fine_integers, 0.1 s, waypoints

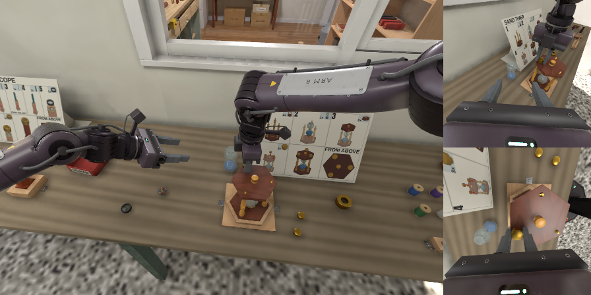R 542 -28 1007, 0 1 -100, -99 -10 0, 24. L 525 174 1073, 48 -70 -53, -82 -57 0, 64. Base. Head 6 47. Camera 136 11 1518, 68 7 -73, 10 -99 0
54233,-2753,100717,-23281,21035,80,2361,52472,17374,107339,21402,-11137,11813,6367,0,0,0,1044,8186

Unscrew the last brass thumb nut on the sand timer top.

54172,-2795,100657,-26052,17491,-35,1408,52415,17348,107401,21316,-11285,11883,6367,68,-15,-2,959,8138
